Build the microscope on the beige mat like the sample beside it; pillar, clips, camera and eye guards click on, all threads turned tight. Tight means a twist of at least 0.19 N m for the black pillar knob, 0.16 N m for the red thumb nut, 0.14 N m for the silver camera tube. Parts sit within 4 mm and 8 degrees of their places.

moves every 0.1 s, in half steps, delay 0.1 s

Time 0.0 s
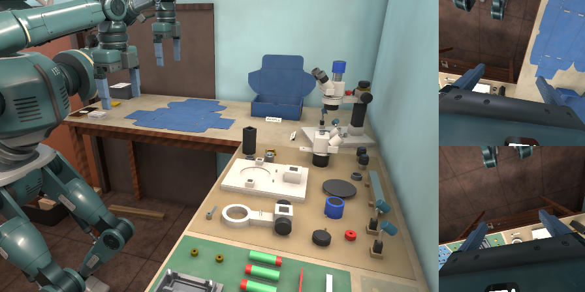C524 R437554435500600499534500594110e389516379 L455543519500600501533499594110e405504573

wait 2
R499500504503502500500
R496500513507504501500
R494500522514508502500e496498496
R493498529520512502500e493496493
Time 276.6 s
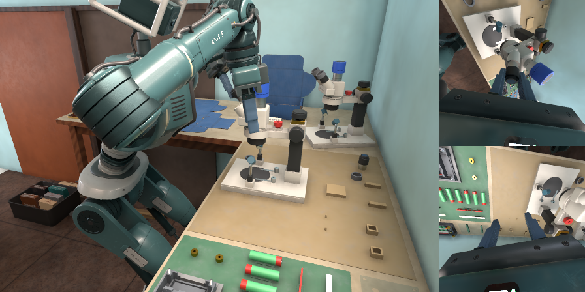C524 R517558401519598501497500600054e468529340 L512555457539575447562436455027e501501560

L510512498
L510510498
L508508497
L507508498
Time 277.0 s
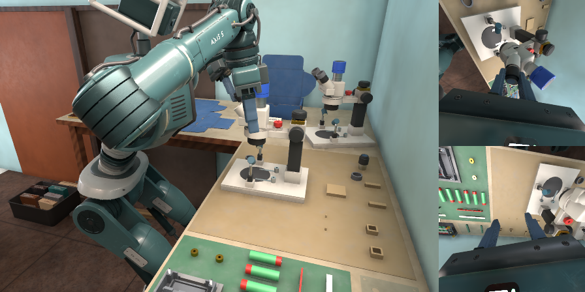C524 R517558401519598501497500600054e468529340 L514557457539576447562436455027e502502559

hold
hold
hold
L503504500500500500512
hold
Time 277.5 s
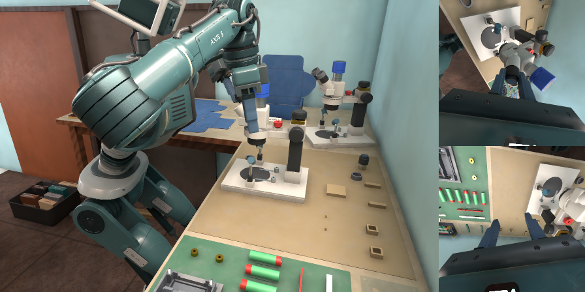C524 R516558401519598501497500600054e468529340 L515558457539575447562436455027e502502559

hold
hold
L492490503
L481474507
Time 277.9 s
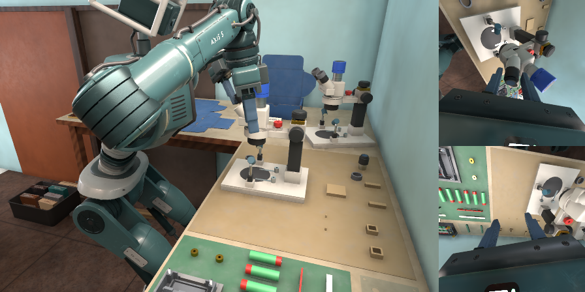C524 R517558401519598501497500600054e468529340 L515558457539575447562436455039e503502559

L478464510500498500504
L484460509501496501500e478488510
L503464508502494504500e483492507
L524472506502490504500
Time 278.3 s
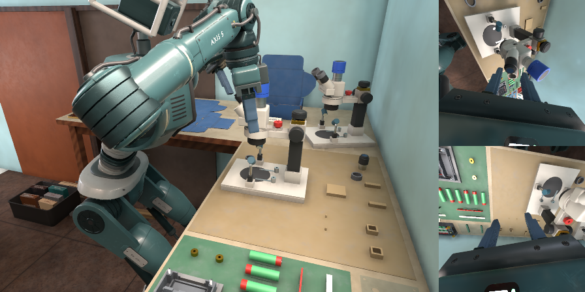C524 R517558401519598501497500600054e468529340 L512550459539576448564437456041e498500561

L550478504502484507500
L571480502503480508500
L588480504503474511500
L601478504502468513500e518500473
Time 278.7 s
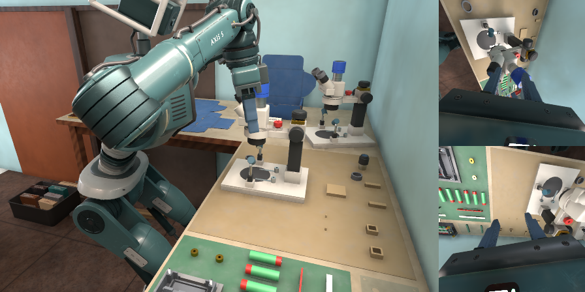C524 R517558401519598501497500600054e468529340 L523545460541579455572442463043e500501560

L605482505502464515500e518496468
L606486504501462517500e522498461
L608492502498460517500e526500456
L609496504498458517500e530504452
